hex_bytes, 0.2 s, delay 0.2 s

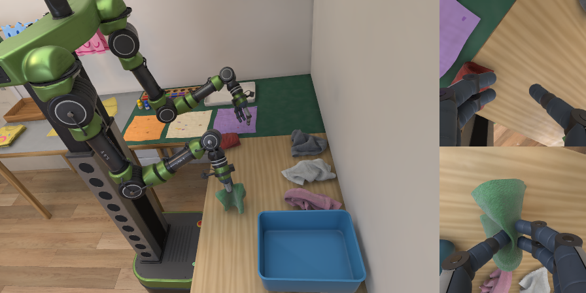R -118 913 772, 7 99 16, -20 -14 97, 4, tips 0 -10 144, 12 11 146, -12 11 146. L -25 899 1176, 9 99 -15, 48 -17 -86, 40, tips 0 29 145, 12 -28 146, -12 -28 147. Base. Camera 1062, -11 66 74, 99 17 0

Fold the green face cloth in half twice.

8457467D67DF80A825FFF800800800800800800800800800800800800800800800ADA800800800800800800800800800800800800
